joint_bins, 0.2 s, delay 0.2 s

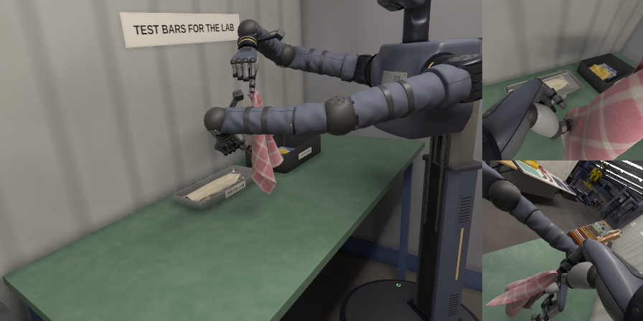R joints 106 38 -82 90 116 -60 -17, 551 -44 407, 7 20 -98, 34 92 21, 0, tips 13 39 126, 17 51 126, 7 45 62, -10 43 56, -22 42 51. L joints 79 1 -71 33 122 -83 -22, 584 -74 218, -65 -28 -71, -43 90 4, 11, tips 15 -28 124, 16 -65 126, 7 -43 74, -10 -40 66, -21 -39 60. Torso joints 724. Base. Camera 761 989 530, -14 -94 -31, -98 18 -9

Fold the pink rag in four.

128 128 128 128 128 128 128 1 128 128 128 128 128 128 128 128 128 128 128 128 128 128 128 129 121 133 114 129 119 101 29 128 128 128 128 128 128 128 128 128 128 128 128 128 128 128 128 128 128 128
